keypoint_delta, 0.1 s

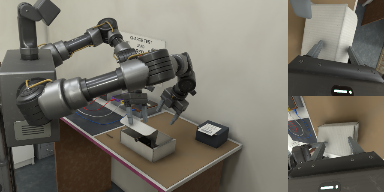R 121 517 1141, -30 90 32, 68 44 -59, 74. L 3 552 1150, 15 89 -44, -71 -21 -68, 80. Base. Camera 690, 2 35 94, 100 -5 0

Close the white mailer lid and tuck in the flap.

R508535529512511494511500486 L500501500504501503497499497 B500500500
